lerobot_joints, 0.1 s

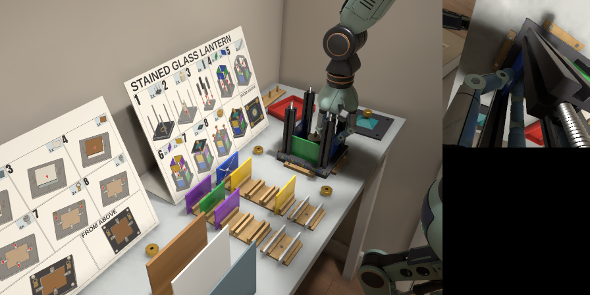R joints 8 8 137 3 28 0, 285 -42 857, -4 1 -100, 98 -18 -4, 2, tips 0 -11 146, 6 5 146, -6 5 145. Torso joints 216. Base. Camera 158 774 1396, 39 -71 -58, -89 -46 -3
{"j1.pos": 7.8, "j2.pos": 7.9, "j3.pos": 136.7, "j4.pos": 3.0, "j5.pos": 27.6, "j6.pos": -0.3, "grip.pos": 1, "thumb_x.pos": 0.0, "thumb_y.pos": -10.5, "thumb_z.pos": 146.5, "index_x.pos": 5.9, "index_y.pos": 5.2, "index_z.pos": 146.3, "middle_x.pos": -6.2, "middle_y.pos": 5.4, "middle_z.pos": 145.2, "t1.pos": 216.1, "forward.pos": 0.0, "left.pos": 0.0, "turn_left.pos": 0.0}

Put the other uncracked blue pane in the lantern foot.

{"j1.pos": 7.8, "j2.pos": 8.0, "j3.pos": 136.7, "j4.pos": 3.0, "j5.pos": 27.6, "j6.pos": -0.3, "grip.pos": 5, "thumb_x.pos": 0.0, "thumb_y.pos": -14.6, "thumb_z.pos": 146.5, "index_x.pos": 9.4, "index_y.pos": 6.7, "index_z.pos": 146.3, "middle_x.pos": -9.8, "middle_y.pos": 6.9, "middle_z.pos": 145.1, "t1.pos": 216.0, "forward.pos": 0.0, "left.pos": 0.1, "turn_left.pos": 0.0}
